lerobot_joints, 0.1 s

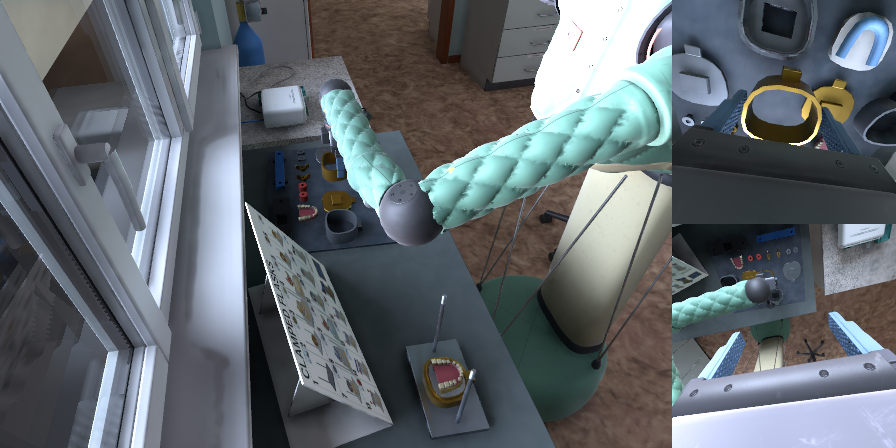R joints 100 60 -68 114 108 -115 60, 633 -336 609, 0 0 -100, 0 -100 0, 110. L joints 68 6 -91 93 67 -88 84, 638 -241 85, 0 0 -100, 7 100 0, 92. Torso joints 764. Camera 792 830 882, -9 -72 -69, -99 17 -4
{"right_j1.pos": 100.0, "right_j2.pos": 60.1, "right_j3.pos": -67.7, "right_j4.pos": 114.5, "right_j5.pos": 108.3, "right_j6.pos": -115.4, "right_j7.pos": 59.5, "right_grip.pos": 100, "left_j1.pos": 67.9, "left_j2.pos": 5.9, "left_j3.pos": -90.6, "left_j4.pos": 93.0, "left_j5.pos": 67.5, "left_j6.pos": -88.1, "left_j7.pos": 83.8, "left_grip.pos": 84, "t1.pos": 763.7}

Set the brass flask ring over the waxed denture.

{"right_j1.pos": 99.9, "right_j2.pos": 60.1, "right_j3.pos": -67.7, "right_j4.pos": 114.5, "right_j5.pos": 108.2, "right_j6.pos": -115.4, "right_j7.pos": 59.5, "right_grip.pos": 100, "left_j1.pos": 68.0, "left_j2.pos": 11.5, "left_j3.pos": -90.3, "left_j4.pos": 100.0, "left_j5.pos": 67.6, "left_j6.pos": -89.0, "left_j7.pos": 85.0, "left_grip.pos": 75, "t1.pos": 764.6}
